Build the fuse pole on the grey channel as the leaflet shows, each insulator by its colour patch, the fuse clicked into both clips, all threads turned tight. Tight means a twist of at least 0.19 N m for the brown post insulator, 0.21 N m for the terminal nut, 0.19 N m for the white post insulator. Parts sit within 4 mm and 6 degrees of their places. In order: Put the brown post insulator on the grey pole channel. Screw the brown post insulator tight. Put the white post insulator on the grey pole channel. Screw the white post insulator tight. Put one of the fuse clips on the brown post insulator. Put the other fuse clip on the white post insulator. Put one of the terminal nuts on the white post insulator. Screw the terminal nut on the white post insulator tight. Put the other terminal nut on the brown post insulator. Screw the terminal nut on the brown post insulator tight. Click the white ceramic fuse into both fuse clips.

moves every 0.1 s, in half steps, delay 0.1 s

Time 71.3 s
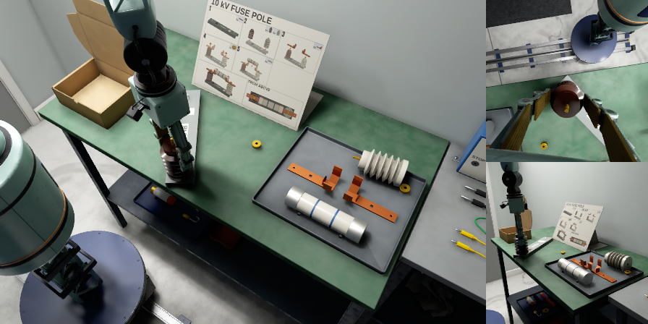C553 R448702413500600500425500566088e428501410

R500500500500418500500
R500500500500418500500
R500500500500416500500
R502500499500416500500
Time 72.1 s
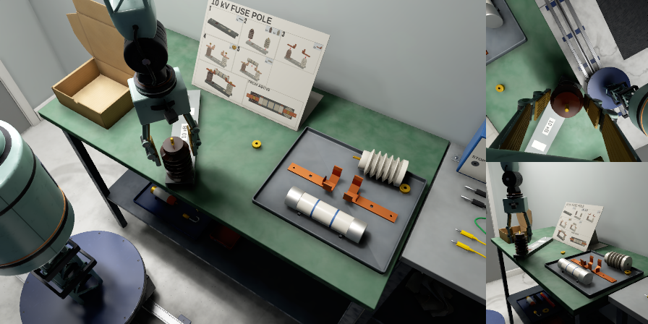C553 R448702413500600500409500458088e428501410

hold
R500500500500502500485
hold
hold
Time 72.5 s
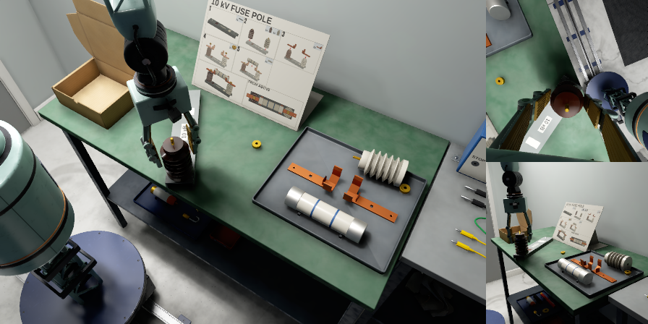C553 R448702413500600500410500457088e428501410

hold
hold
hold
R500500500500502500500
R500500500500526500496
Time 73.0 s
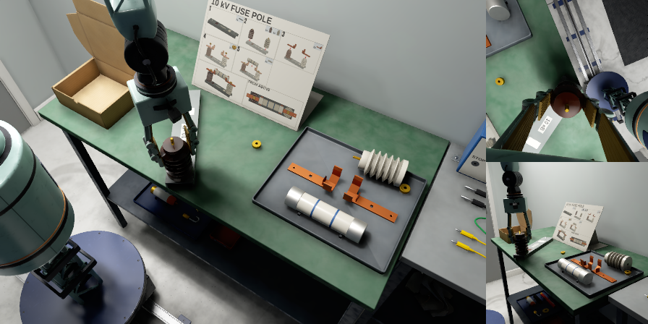C553 R448702413500600500410500457076e428501410

R500500500500560500500
R500500500500580500500
R500500500500582500500
R500500500500582500500
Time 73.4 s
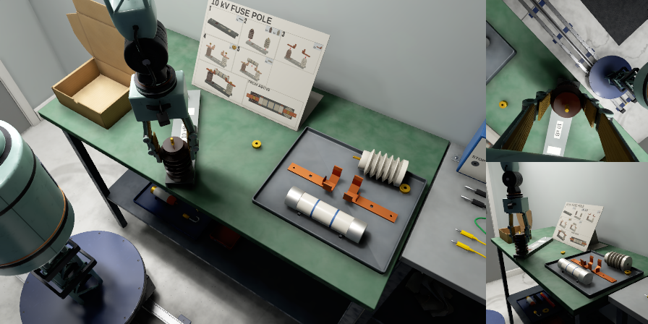C553 R448702413500600500400500506076e428501410

R500500500500584500500
R500500500500584500500
R500500500500584500500
R500500500500582500500
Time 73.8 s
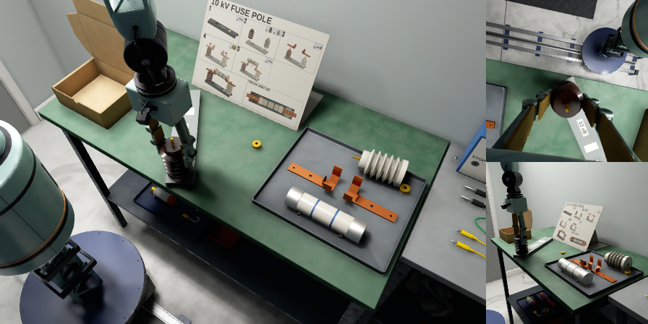C553 R448702413500600500422500562076e428501410

R500500500500582500500
R500500500500582500500
R500500500500584500500
R500500500500584500500
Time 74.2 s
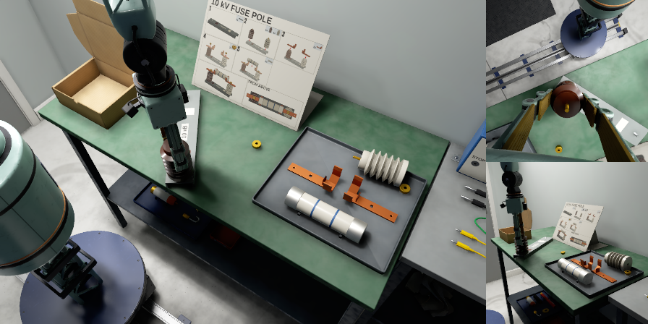C553 R448702413501600500471500596076e428501410

R500500500500584500500
R500500500501582502500
R500500500501582502500
R500500500501584502500
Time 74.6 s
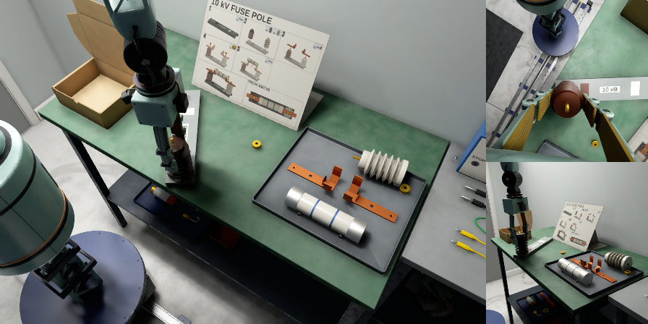C553 R448702413500600500531500595076e428501410

R500500500500584500500
R500500500499584498500
R500500500500584500500
R500500500500584500500
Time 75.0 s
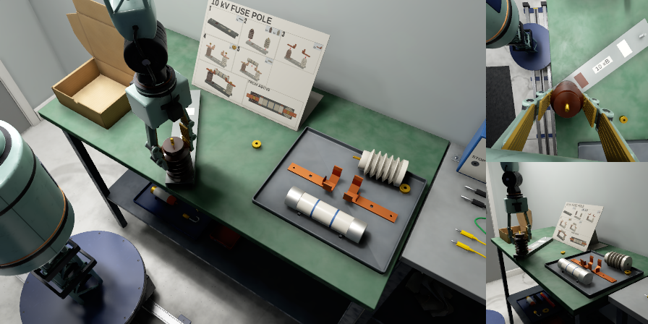C553 R448702413500600500580500560076e428501410

R500500500500584500500
R500500500500584500500
R500500500500582500500
R500500500500584500500
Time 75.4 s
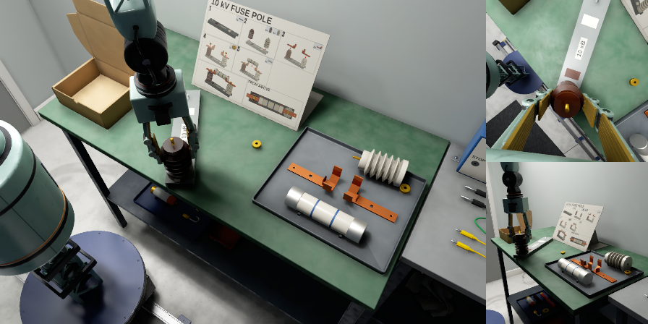C553 R448702413500600501600500504076e429501410

R500500500498584501500
R500500500500584500500
R500500500500584500500
R500500500500584500500
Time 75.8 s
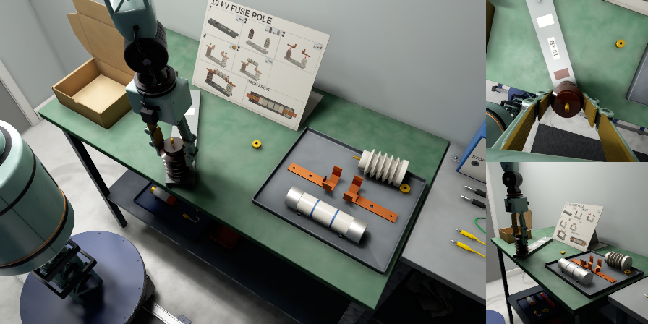C553 R448702413500600500585500447076e429501410

R500500500500578500500
R500500500500550500500
hold
hold
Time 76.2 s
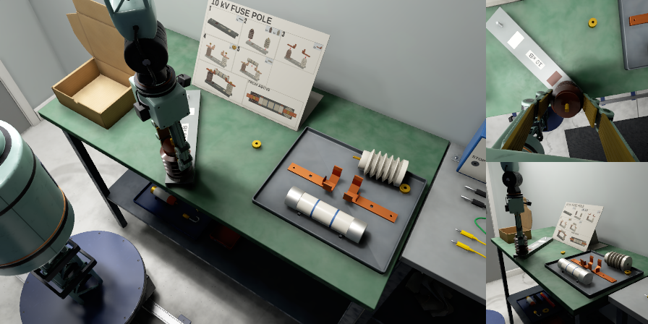C553 R448702413500600500561500421077e429501410

R500500500500504500518
hold
hold
hold
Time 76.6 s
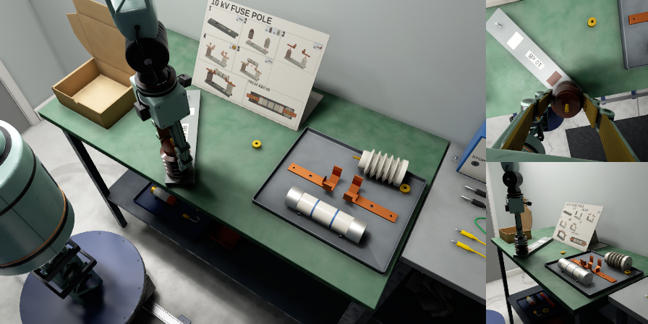C553 R448702413500600500560500420092e429501410

hold
hold
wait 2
R500470500
R502436499500498500500
